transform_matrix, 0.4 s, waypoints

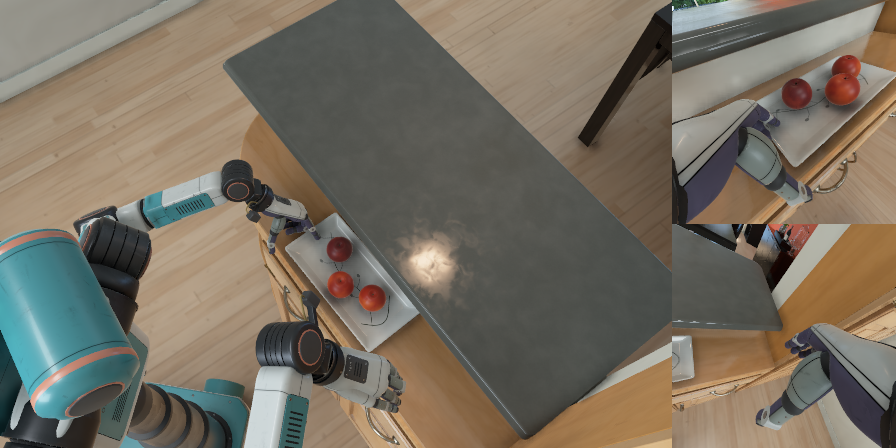R 473 67 353, 0 0 -100, 100 0 0, 93, tips 15 -10 122, 21 103 119, 4 105 123, -13 105 119, -28 101 98. L 267 426 23, 15 -47 -87, -88 -47 11, 65, tips 15 10 122, 14 -103 118, 6 -37 87, -9 -31 79, -18 -32 71. Camera 467 -145 1374, -8 42 -90, 99 16 -1
right matrix: -0.001 1.000 -0.001 0.473 1.000 0.001 0.001 0.067 0.001 -0.001 -1.000 0.353; gripper: 0.093; thumb: 0.015 -0.010 0.122; index: 0.021 0.103 0.119; middle: 0.004 0.105 0.123; ring: -0.013 0.105 0.119; little: -0.028 0.101 0.098
left matrix: 0.458 -0.876 0.149 0.267 -0.746 -0.470 -0.472 0.426 0.484 0.106 -0.869 0.023; gripper: 0.065; thumb: 0.015 0.010 0.122; index: 0.014 -0.103 0.118; middle: 0.006 -0.037 0.087; ring: -0.009 -0.031 0.079; little: -0.018 -0.032 0.071

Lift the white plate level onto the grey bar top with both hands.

right matrix: -0.001 1.000 -0.001 0.473 1.000 0.001 0.000 0.068 0.000 -0.001 -1.000 0.354
left matrix: 0.508 -0.832 0.221 0.261 -0.689 -0.547 -0.476 0.446 0.517 0.090 -0.851 0.057; gripper: 0.064; index: 0.013 -0.102 0.119; middle: 0.006 -0.037 0.086; ring: -0.009 -0.031 0.078; little: -0.018 -0.033 0.071
